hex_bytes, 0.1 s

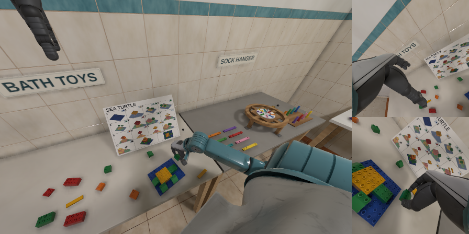R 10 568 377, 0 100 0, -68 0 73, 15, tips 16 27 124, 16 68 125, 7 45 63. L -246 36 266, 0 100 0, 63 0 -77, 96, tips 15 12 123, 21 -106 124, 4 -106 125. Base. Camera 634, 0 62 79, 100 0 0

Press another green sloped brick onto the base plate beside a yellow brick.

88783F7D880F801677FF8800800800800800800800800800800800800800800800000800800800800800800800800800800800800
